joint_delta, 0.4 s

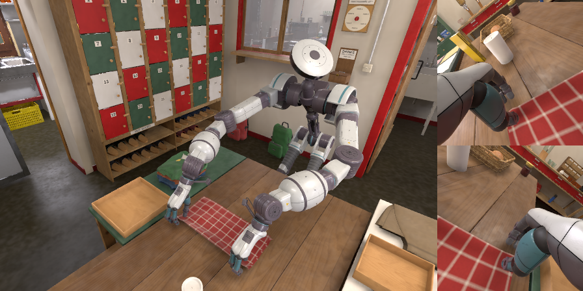R joints 109 14 -75 41 55 -54 30, 1075 -108 30, 0 0 -100, 100 3 0, 34, tips 21 30 153, 30 84 156, 6 84 155. L joints 111 25 -83 47 63 -51 30, 1063 242 31, -1 0 -100, -100 -4 1, 34, tips 21 -31 153, 30 -85 155, 6 -84 154. Torso joints 344. Base. Camera 1568 564 902, -64 -57 -51, -67 74 2

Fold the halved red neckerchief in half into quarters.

R509490507479505498485501t500500500i500502499m500501500 L507492506485505494487502t500501500i500499500m500499500 B500500500
